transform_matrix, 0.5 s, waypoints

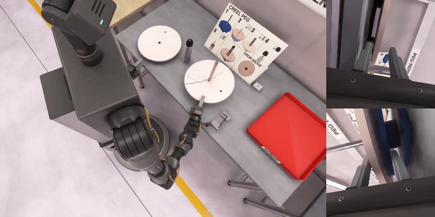R 484 -88 63, 71 70 2, 0 2 -100, 38. L 250 333 38, 88 47 0, 0 0 100, 30. Base. Camera 124 -399 1086, 11 33 -94, 91 -41 -3
right matrix: 0.700 0.002 0.714 0.484 -0.714 0.020 0.700 -0.088 -0.013 -1.000 0.016 0.063; gripper: 0.038
left matrix: -0.472 -0.001 0.882 0.250 0.882 0.002 0.472 0.333 -0.002 1.000 0.000 0.038; gripper: 0.030
base: 0.000 0.000 0.000

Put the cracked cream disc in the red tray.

right matrix: 0.700 0.003 0.714 0.484 -0.714 0.020 0.699 -0.089 -0.013 -1.000 0.016 0.063; gripper: 0.003
